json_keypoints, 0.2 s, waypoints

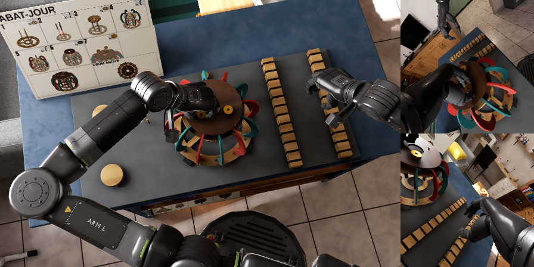R 512 40 211, 0 0 -100, 65 76 0, 36, tips 15 22 124, 23 72 125, 6 72 125, -10 40 66, -21 39 60. L 372 325 208, 0 0 -100, -54 84 0, 18, tips 16 -31 124, 24 -64 125, 6 -63 125, -10 -43 58, -21 -41 52. Base. Camera 73 223 1165, 25 9 -96, 31 -95 -1
{"right": {"points": [512.5, 40.1, 330.7, 494.4, 19.1, 210.7, 530.5, 61.5, 210.8], "thumb": [14.8, 21.5, 124.2], "index": [23.5, 72.3, 125.1], "middle": [6.4, 72.1, 124.8], "ring": [-10.1, 40.3, 66.1], "little": [-21.2, 39.0, 59.7]}, "left": {"points": [372.4, 325.2, 328.3, 362.0, 341.2, 208.4, 382.5, 309.4, 208.3], "thumb": [15.5, -30.7, 124.4], "index": [23.8, -63.9, 125.0], "middle": [6.1, -63.2, 124.7], "ring": [-10.2, -42.5, 57.6], "little": [-21.3, -40.8, 52.4]}, "base": [0.0, 0.0, 0.000]}

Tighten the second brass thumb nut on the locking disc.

{"right": {"points": [513.0, 40.0, 330.4, 494.8, 18.9, 210.4, 531.1, 61.5, 210.5], "thumb": [15.0, 21.6, 124.9], "index": [23.5, 72.7, 125.8], "middle": [6.5, 72.8, 124.8], "ring": [-10.1, 40.5, 66.0], "little": [-21.0, 39.0, 59.8]}, "left": {"points": [373.7, 324.3, 329.2, 372.1, 336.0, 209.2, 375.1, 313.0, 209.2], "thumb": [14.1, -37.8, 122.4], "index": [22.9, -61.5, 124.5], "middle": [6.2, -61.1, 124.1], "ring": [-10.5, -42.3, 57.8], "little": [-21.6, -40.8, 53.0]}}
